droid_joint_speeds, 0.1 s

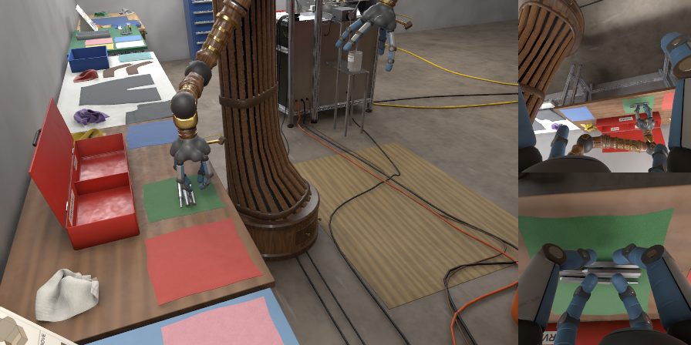R joints -59 -37 113 83 35 -98 33, 194 -854 901, 0 0 -100, 5 -100 0, 39, tips 0 -30 179, 29 0 179, 0 29 179, -29 0 179. L joints -1 84 -82 79 101 -89 -111, 561 -263 1240, -29 -18 -94, 94 -22 -25, 195, tips 0 110 179, 146 0 157, 0 -110 179, -146 0 157. Torso joints 531. Base. Camera 984 -1693 1599, -46 73 -51, 86 51 -3

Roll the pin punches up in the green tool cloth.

[0.14, 0.14, -0.14, 0.27, -0.10, -0.09, 0.07, 0.78, 0.000, -0.017, 0.000, 0.015, 0.000, 0.000, 0.000, 0.014, 0.000, -0.015, 0.000, 0.000, 0.00, 0.00, 0.00, 0.00, 0.00, 0.00, 0.00, 0.00, 0.000, 0.000, 0.000, 0.000, 0.000, 0.000, 0.000, 0.000, 0.000, 0.000, 0.000, 0.000, 0.000, 0.000, 0.000, 0.00]
